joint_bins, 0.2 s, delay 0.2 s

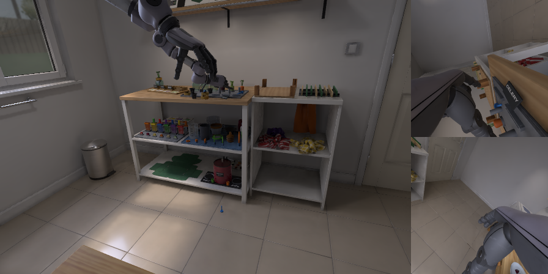R joints -42 67 107 27 -23 41, 354 -517 1130, 0 0 -100, 100 0 0, 96, tips 15 -12 123, 26 105 124, 5 106 125, -16 106 122, -40 102 103. L joints -22 1 79 67 30 -126, 313 376 943, 34 85 -41, -93 35 -5, 71, tips 15 12 123, 26 -103 125, 5 -44 74, -11 -40 66, -27 -37 60. Torso joints 784. Base. Camera 549 -1194 1206, -23 90 -37, 97 23 -6

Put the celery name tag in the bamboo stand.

128 128 128 128 128 128 255 128 128 128 128 128 128 128 128 128 128 128 128 128 128 128 131 127 121 121 130 135 160 128 122 129 127 134 128 128 128 128 128 128 128 128 128 128 128 128 128 128
